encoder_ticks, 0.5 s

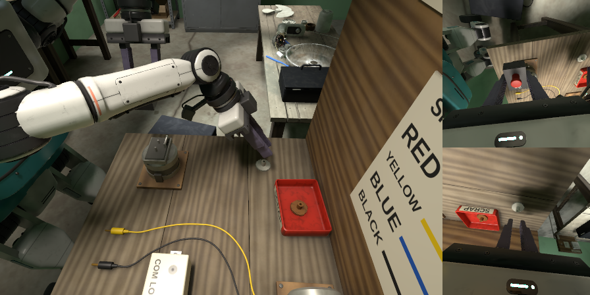R joints 98 -15 -107 38 -96 61 -128, 688 102 71, 56 8 -83, -13 99 1, 20. L joints -47 125 65 119 125 -70 -26, 380 145 160, 5 -36 -93, 99 13 0, 50. Torso joints 268. Base. Camera 664 -322 516, -14 67 -73, 98 19 -1
3164,1872,825,2478,959,2739,590,20,1517,3474,2785,3402,3473,1255,1755,50,268,0,0,2048

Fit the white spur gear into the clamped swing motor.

3112,1864,798,2468,934,2699,605,20,1518,3474,2785,3403,3473,1255,1755,40,268,0,0,2048
